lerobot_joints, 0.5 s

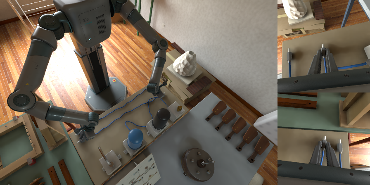R joints 66 54 -102 94 -124 88 153, 520 -503 18, -11 -50 -86, -98 20 1, 16. L joints 63 16 -92 73 -135 100 140, 662 209 19, 11 55 -83, 98 -20 0, 16. Torso joints 820. Base. Camera 901 -400 1017, -33 40 -85, 70 72 6
{"right_j1.pos": 66.4, "right_j2.pos": 53.5, "right_j3.pos": -101.9, "right_j4.pos": 94.4, "right_j5.pos": -123.6, "right_j6.pos": 87.9, "right_j7.pos": 152.9, "right_grip.pos": 13, "left_j1.pos": 62.7, "left_j2.pos": 16.4, "left_j3.pos": -91.7, "left_j4.pos": 72.5, "left_j5.pos": -135.1, "left_j6.pos": 99.9, "left_j7.pos": 139.8, "left_grip.pos": 13, "t1.pos": 819.7, "forward.pos": 0.0, "left.pos": 0.0, "turn_left.pos": 0.0}

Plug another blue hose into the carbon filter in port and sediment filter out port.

{"right_j1.pos": 69.7, "right_j2.pos": 54.0, "right_j3.pos": -102.1, "right_j4.pos": 103.9, "right_j5.pos": -126.2, "right_j6.pos": 91.9, "right_j7.pos": 150.0, "right_grip.pos": 0, "left_j1.pos": 65.8, "left_j2.pos": 16.2, "left_j3.pos": -92.5, "left_j4.pos": 79.9, "left_j5.pos": -135.0, "left_j6.pos": 102.5, "left_j7.pos": 136.7, "left_grip.pos": 0, "t1.pos": 819.6, "forward.pos": -0.1, "left.pos": 0.0, "turn_left.pos": 0.0}
